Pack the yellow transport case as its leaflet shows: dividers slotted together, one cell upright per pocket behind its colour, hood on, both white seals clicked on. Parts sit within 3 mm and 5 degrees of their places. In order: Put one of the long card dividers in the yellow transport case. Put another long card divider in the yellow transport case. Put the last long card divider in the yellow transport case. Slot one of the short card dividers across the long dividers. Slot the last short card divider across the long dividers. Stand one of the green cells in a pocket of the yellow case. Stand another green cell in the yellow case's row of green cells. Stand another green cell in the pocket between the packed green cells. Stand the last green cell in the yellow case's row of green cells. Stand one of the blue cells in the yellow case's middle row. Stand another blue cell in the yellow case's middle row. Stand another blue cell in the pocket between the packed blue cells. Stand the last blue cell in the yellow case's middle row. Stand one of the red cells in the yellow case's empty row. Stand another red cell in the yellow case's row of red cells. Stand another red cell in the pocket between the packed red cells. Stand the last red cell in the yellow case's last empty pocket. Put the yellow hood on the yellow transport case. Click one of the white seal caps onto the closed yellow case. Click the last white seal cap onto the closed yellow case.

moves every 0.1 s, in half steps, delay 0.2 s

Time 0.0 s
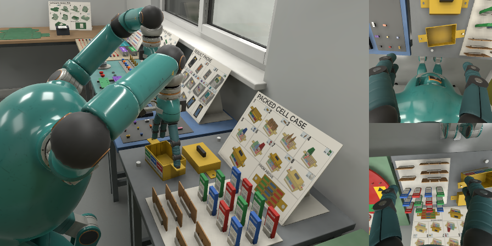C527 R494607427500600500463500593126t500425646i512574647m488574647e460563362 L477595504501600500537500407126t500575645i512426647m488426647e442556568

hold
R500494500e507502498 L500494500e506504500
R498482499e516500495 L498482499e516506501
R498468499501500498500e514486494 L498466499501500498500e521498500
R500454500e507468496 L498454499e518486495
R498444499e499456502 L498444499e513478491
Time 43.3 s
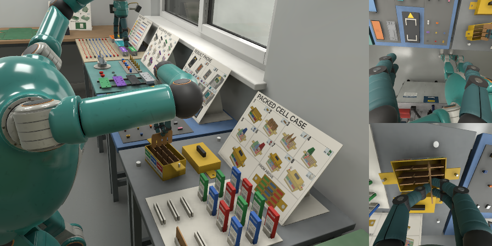C527 R486638500498600505449494586000t500494646i512508647m488508646e503570424 L442569570501600500537500407126t500575645i512426647m488426647e377546587

R500520500
R500522500
R500526500
R500528500
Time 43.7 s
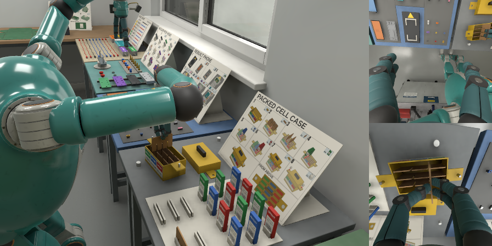C527 R486642500498600505450494586000t500494646i512508647m488508646e503573425 L442569570501600500537500407126t500575645i512426647m488426647e377546587

R499532502
R500534500
R500530500
R500522500
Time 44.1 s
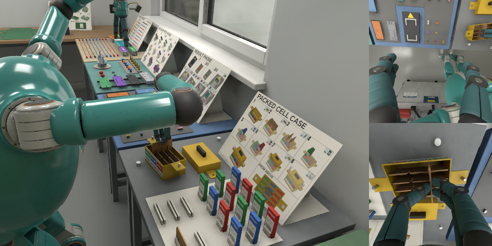C527 R486647500498600505450494586000t500494646i512508647m488508646e503576425 L442569570501600500537500407126t500575645i512426647m488426647e377546587

R500512500
R500504500
hold
hold
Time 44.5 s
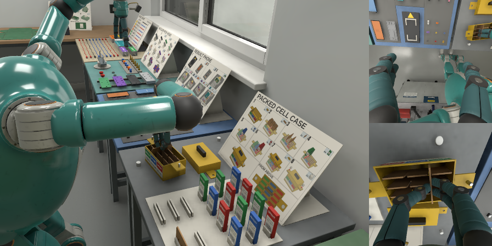C527 R486652500498600505450494586000t500494646i512508647m488508646e503579426 L442569570501600500537500407126t500575645i512426647m488426647e377546587

R500498500t500508497i500493497m500493497
R500494500t500499500i500499500m500499500
R500490500t500499500i500502500m500502500e499486502
R500490500t500498500i500503500m500503500
R500488500t500497499i500504499m500504499
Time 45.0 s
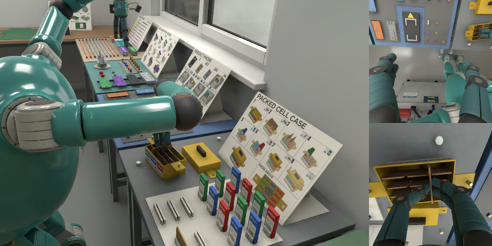C527 R486652500498600505450494586000t500493646i512508647m488509647e503579425 L442569570501600500537500407126t500575645i512426647m488426647e377546587

R500486500498502499500t500491499i500507499m500507499
R501488496498506499500t500484500i500513500m500514500
R502494492500512500500t500487500m500510501
R505494478500522500500i500508500
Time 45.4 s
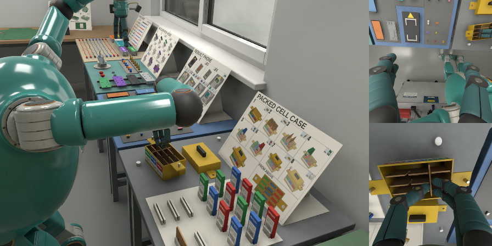C527 R486649500498600505451495587011t500486645i512514647m488514646e503576426 L442569570501600500537500407126t500575645i512426647m488426647e377547587

R507494464500532500500m500502500
R511496443498536501500
R515496425498536501500
R517496409498536499500
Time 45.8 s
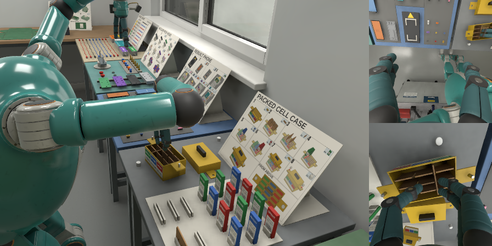C527 R487648494499600505468495595031t500476645i512524647m488523647e505574418 L442569570501600500537500407126t500575645i512426647m488426647e377547587

R521498398498534499500e503482403
R521500398498532501500e495482400
R519500405499534502500e489488405
R516500413498534499500
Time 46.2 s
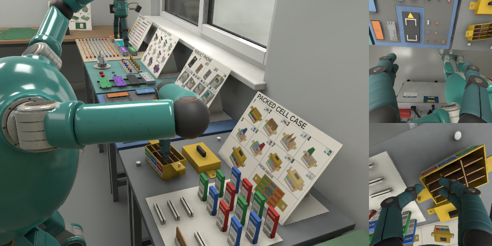C527 R491647473500600504494496600031t500475645i512524647m488523647e505571397 L442569570501600500537500407126t500575645i512426647m488426647e377547587

R516502415498536501500
R518498415498536501500
R517502411498534501500
R519502405498532499500
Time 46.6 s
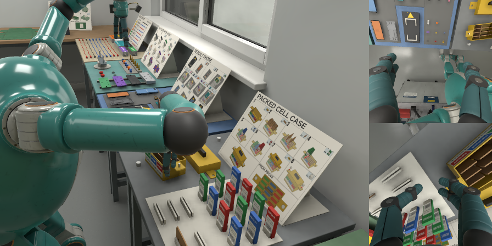C527 R495647454500600504521497598031t500475645i512524647m488523647e501570377 L442569570501600500537500407126t500575645i512426647m488426647e377547587

R521500398498530499500e448484404
R522500394498530499500e440478410
R520502393498532501500
R519502397498536501500
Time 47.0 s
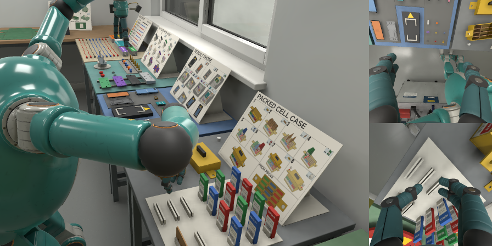C527 R499647432501600502544497590031t500475645i512524647m488523647e489566357 L442569570501600500537500407126t500575645i512426647m488426647e377547587

R519504403498538499500
R518504415498536499500
R514504427498536501500
R512504441498538499500
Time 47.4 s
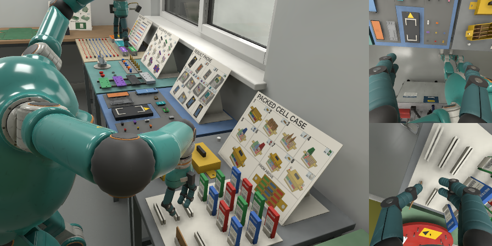C527 R503648410501600501567498575031t500475645i512524647m488523647e475563343 L442569570501600500537500407126t500575645i512426647m488426647e377547587

R510504453498538499500
R507504464500536500500
R505506476500532500500
R504506489498526499500
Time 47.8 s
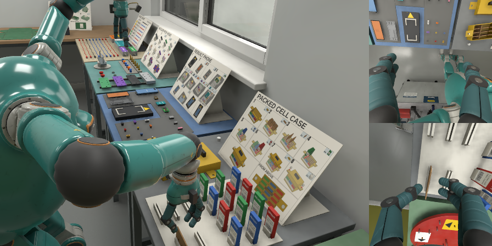C527 R505648398501600500585499553031t500475645i512524647m488523647e468562339 L442569570501600500537500407126t500575645i512426647m488426647e377547587

R501504496498518501500
hold
R500500500500502500500
hold
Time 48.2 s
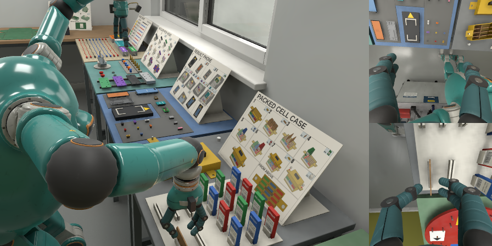C527 R506650396501600499592500538031t500475645i512524647m488523647e468562338 L442569570501600500537500407126t500575645i512426647m488426647e377547587

hold
R499514502t500505500i500495500m500495500
R499528504
R499530504t500505500i500495500m500495500
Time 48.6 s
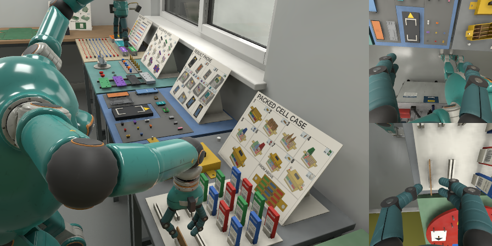C527 R506651396501600499593500537030t500476645i512523647m488523647e468562339 L442569570501600500537500407126t500575645i512426647m488426647e377547587

R499526502t500505500i500495500m500495500
Rt500505500i500495500m500495500
R500504500t500505500i500495500m500495500
Rt500505500i500495500m500495500
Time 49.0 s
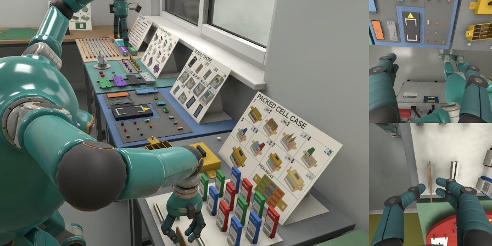C527 R505656396500600499593500537016t500483645i512517647m488516647e470564340 L442569570501600500537500407126t500575645i512426647m488426647e377547587

Rt500505500i500495500m500495500
Rt500505500i500495500m500495500
Rt500505500i500495500m500495500
Rt500505500i500494500m500495500
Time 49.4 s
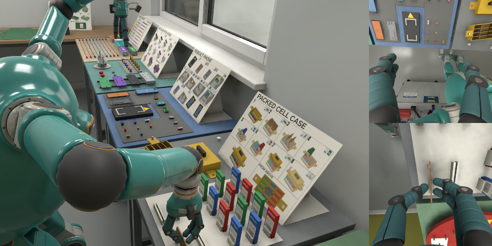C527 R505656396501600499593500537006t500488645i512512647m488511647e470564340 L442569570501600500537500407126t500575645i512426647m488426647e377547587

Rt500505500i500494500m500495500
Rt500503498i500497498m500497498
R500500500t500509495i500493496m500493496
R500492500t500515491i500489494m500489494
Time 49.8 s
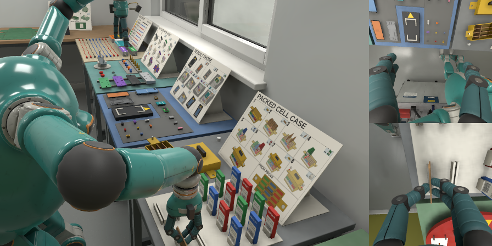C527 R505656396501600499593500537000t500491646i512508648m488508648e470564340 L442569570501600500537500407126t500575645i512426647m488426647e377547587

R500482500t500515492m500488495
R500478500i500489495m500488495
R498478499502498501500
R498474499502496501500
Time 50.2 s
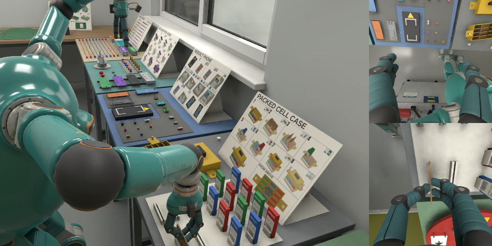C527 R505653396501600499593500537000t500493645i512507646m488507646e469563339 L442569570501600500537500407126t500575645i512426647m488426647e377547587

R499470502500490500500t500515493
R500466508500480500500
R498462514500470500500
R497462524502464501500
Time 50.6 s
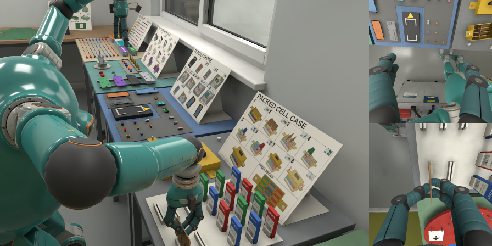C527 R505647397501600500590499543000t500493645i512507646m488507646e467562338 L442569570501600500537500407126t500575645i512426647m488426647e377547587

R495466536502464501500
R494472548500462500500
R491476558500462500500
R489480570502462501500e545498537
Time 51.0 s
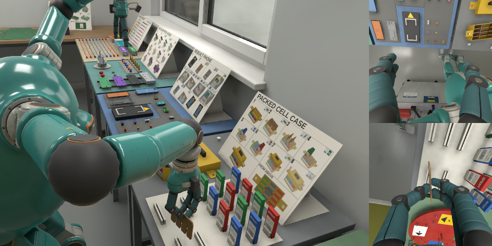C527 R504639403501600501576499565000t500493645i512507646m488507646e468561339 L442569570501600500537500407126t500575645i512426647m488426647e377547587

R488484580502462501500
R489490591502464501500
R487496598502464501500
R486498594502462499500
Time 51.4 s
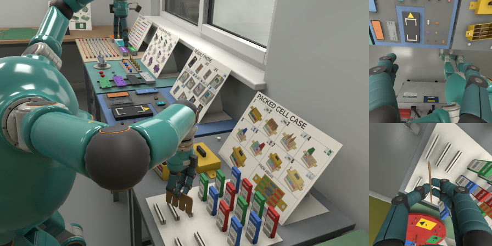C527 R502635419500600502554498584000t500493645i512507646m488507646e478561347 L442569570501600500537500407126t500575645i512426647m488426647e377547587

R486500586502462499500
R488500586502466501500e549506580
R486500592502468501500e546504589
R486500600502470499500e542506595
